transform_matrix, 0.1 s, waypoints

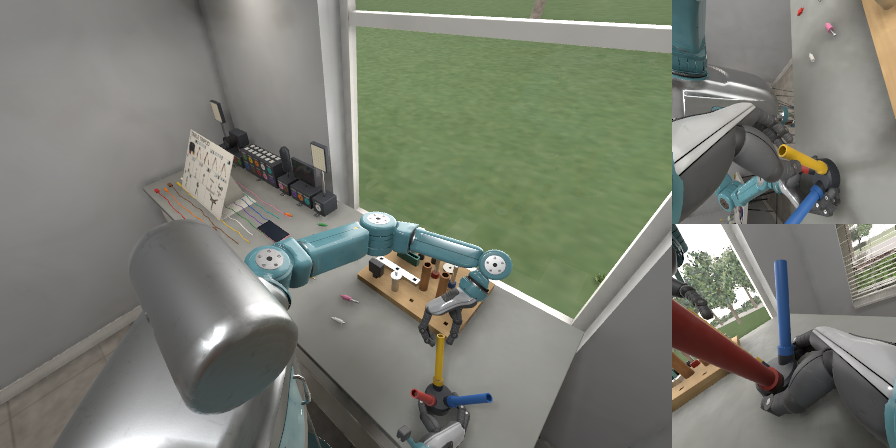R 458 156 17, -3 93 -36, 100 3 0, 60, tips 15 9 124, 24 85 125, 7 83 125. L 458 246 144, 0 -49 -87, 100 4 -2, 28, tips 15 -25 124, 24 -68 125, 6 -68 125. Base. Camera 286 -167 863, -11 75 -65, 99 9 -6
right matrix: -0.013 0.999 -0.030 0.458 0.365 0.032 0.931 0.156 0.931 0.001 -0.365 0.017; gripper: 0.060; thumb: 0.015 0.009 0.124; index: 0.024 0.085 0.125; middle: 0.007 0.083 0.125
left matrix: -0.046 0.999 -0.002 0.458 0.871 0.039 -0.489 0.246 -0.489 -0.024 -0.872 0.144; gripper: 0.028; thumb: 0.015 -0.025 0.124; index: 0.024 -0.068 0.125; middle: 0.006 -0.068 0.125
base: 0.000 0.000 0.000

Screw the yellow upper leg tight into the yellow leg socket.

right matrix: -0.014 0.999 -0.029 0.458 0.364 0.032 0.931 0.156 0.931 0.002 -0.364 0.017; gripper: 0.045; thumb: 0.016 0.029 0.122; index: 0.023 0.075 0.124; middle: 0.006 0.073 0.123
left matrix: -0.504 0.864 0.014 0.458 0.750 0.445 -0.490 0.246 -0.429 -0.236 -0.872 0.145; gripper: 0.029; thumb: 0.015 -0.026 0.124
